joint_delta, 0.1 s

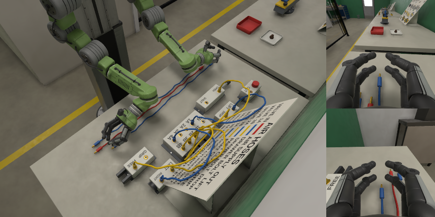R joints -11 -24 77 27 72 117 -27, 465 -358 88, 3 -94 -35, -100 -3 0, 20, tips 18 -18 146, 18 18 146, -18 18 146, -18 -18 146. L joints -8 -28 79 30 71 119 -28, 439 380 90, -4 94 -34, 100 4 0, 20, tips 18 18 147, 18 -18 147, -18 -18 147, -18 19 147. Torso joints 752. Base. Camera 931 -476 939, -41 38 -83, 69 72 -1

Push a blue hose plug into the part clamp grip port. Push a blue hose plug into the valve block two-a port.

R500497500502500497503499i500500500m500500500r500500500 L500500500500501500500501i500500500m500500500r500501500 B500500500
